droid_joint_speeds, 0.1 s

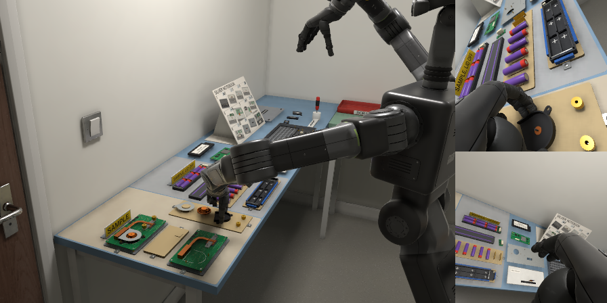R joints 128 14 -72 92 -88 108 -102, 371 7 551, 0 0 -100, 100 0 0, 96, tips 15 -12 123, 21 106 124, 4 106 125, -13 107 122, -28 104 102. L joints 74 61 -105 87 108 -28 -38, 474 305 18, 0 0 -100, -67 74 0, 52, tips 15 -13 124, 23 -80 125, 7 -81 125, -10 -40 63, -21 -40 58. Torso joints 386. Base. Camera -378 1147 725, 65 -66 -37, -70 -71 3

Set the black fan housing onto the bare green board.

[0.00, 0.00, 0.00, 0.01, 0.00, 0.00, 0.00, 0.00, 0.000, 0.000, 0.000, 0.000, 0.000, 0.000, 0.000, 0.000, 0.000, 0.000, 0.000, 0.000, 0.000, 0.000, 0.000, 0.12, 0.09, 0.00, 0.13, -0.08, -0.09, 0.11, 0.62, 0.000, 0.000, 0.000, 0.000, 0.000, 0.000, 0.000, 0.000, 0.000, 0.000, 0.000, 0.000, 0.000, 0.000, 0.000, 0.000, 0.000, 0.000, 0.00]
